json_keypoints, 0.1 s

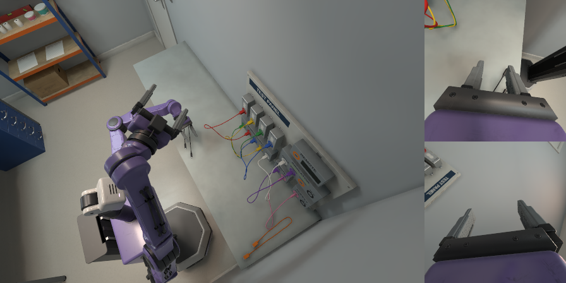R 405 62 784, 71 69 -16, -43 60 68, 94. L 450 313 124, 5 -76 -65, -100 -7 0, 50. Base. Camera 388 -331 1235, 12 44 -89, 87 -48 -12
{"right": {"points": [320.7, -21.2, 803.6, 430.0, 27.4, 745.9, 380.8, 95.7, 822.9]}, "left": {"points": [443.6, 403.9, 201.7, 415.2, 310.5, 123.7, 484.7, 315.6, 123.4]}, "base": [0.0, 0.0, 0.000]}

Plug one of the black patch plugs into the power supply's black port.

{"right": {"points": [321.4, -21.6, 803.4, 430.7, 27.1, 745.7, 381.5, 95.3, 822.7]}, "left": {"points": [449.0, 419.6, 154.9, 396.1, 326.3, 90.7, 464.6, 313.6, 90.6]}}
